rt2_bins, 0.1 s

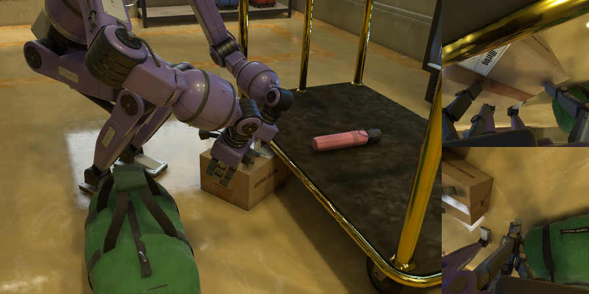R 505 -152 247, -41 18 -89, 3 -98 -21, 0. L 446 116 159, -43 -20 -88, 59 -80 -11, 128. Camera 1001 -1029 878, -43 77 -47, 88 48 -1

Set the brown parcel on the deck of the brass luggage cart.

0 128 128 128 128 128 128 254 126 114 128 128 128 134 0
